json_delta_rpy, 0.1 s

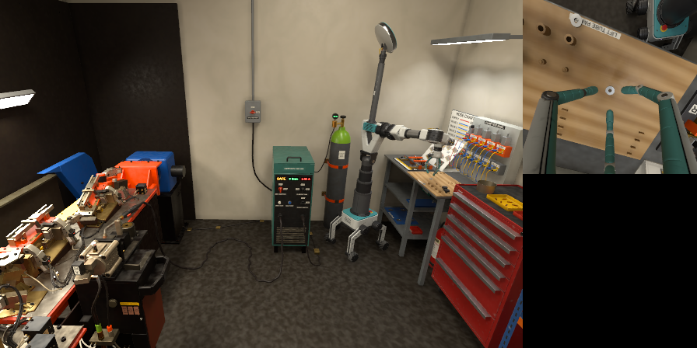R 313 -446 914, 1 0 -100, 62 79 0, 53, tips 0 -33 199, 28 16 199, -29 16 199. Base. Camera -2081 -1893 1830, 43 83 -36, 89 -46 0

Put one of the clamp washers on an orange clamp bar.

{"arm": {"position": {"x": 0.1, "y": 0.0, "z": -2.2}, "grip": 0.24, "thumb": {"thumb_x": 0.0, "thumb_y": 4.9, "thumb_z": 0.0}, "index": {"index_x": -2.1, "index_y": -1.0, "index_z": 0.0}, "middle": {"middle_x": 4.1, "middle_y": -2.5, "middle_z": 0.0}}}
